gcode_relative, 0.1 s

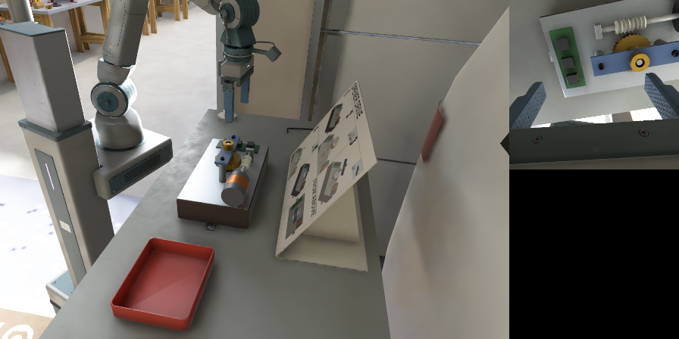R 65 -465 206, -1 0 -100, -97 -24 1, 110. Base. Camera -649 -911 573, 73 40 -55, 50 -86 5

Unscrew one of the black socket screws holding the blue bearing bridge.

G91 G1 X-1.9 Y0.5 Z-8.9 A0.4 B0.2 C0.0 S70.0
